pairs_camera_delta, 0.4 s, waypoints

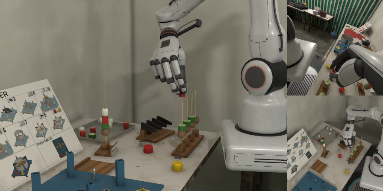R 134 -28 1410, 28 96 9, -38 20 -90, 15, tips 21 48 177, 34 85 178, 9 84 178, -14 58 86, -31 57 79. Base. Camera 522, 0 -98 -21

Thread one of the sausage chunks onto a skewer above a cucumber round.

position x=+1 y=+14 z=+3 rotation rx=+0.0 ry=+0.0 rz=-0.1 grip=-15 thumb thumb_x=+0 thumb_y=+5 thumb_z=-2 index index_x=+0 index_y=-1 index_z=-1 middle middle_x=+0 middle_y=-2 middle_z=-1 ring ring_x=+0 ring_y=+0 ring_z=+0 little little_x=+1 little_y=+0 little_z=+0 | base forward=+0 left=+0 turn_left=+0.0
